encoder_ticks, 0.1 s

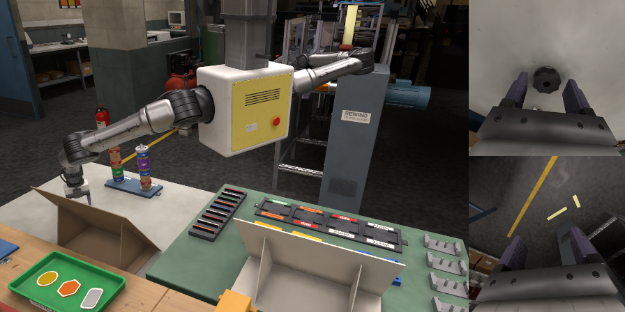R joints 57 117 -64 114 106 -79 103, 250 -600 414, 2 8 -100, 97 -24 0, 76. L joints 56 53 -94 59 88 -53 -4, 509 515 34, 0 0 -100, -19 -98 0, 63. Torso joints 465. Base. Camera -846 723 865, 70 -56 -44, -62 -79 2
2701,3381,1316,3348,3258,1144,3217,76,2687,2652,983,2715,3050,1442,1998,63,465,0,0,2048

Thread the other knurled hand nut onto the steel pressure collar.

2701,3381,1316,3348,3258,1144,3216,76,2673,2635,988,2686,3055,1452,1985,61,465,0,0,2048
